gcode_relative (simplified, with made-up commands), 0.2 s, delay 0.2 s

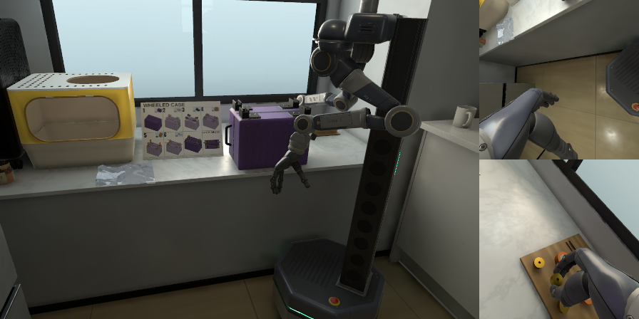R 511 -506 724, 0 0 -100, 96 -27 0, 20, tips 15 30 124, 23 65 125, 6 65 125, -10 41 57, -22 41 52. L 128 305 812, -44 26 -86, -90 -4 44, 96, tips 15 12 123, 21 -106 124, 4 -106 125, -13 -107 122, -28 -104 102. Base. Camera -232 1310 1392, 46 -79 -41, -86 -51 3

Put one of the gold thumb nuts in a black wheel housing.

T1 G91 G1 X0.6 Y0.2 Z1.5 A0.0 B0.0 C0.2 S5.1
T1 M100 (thumb) -1.0 -0.5 -0.1
T1 M100 (ring) -0.4 1.2 -0.6
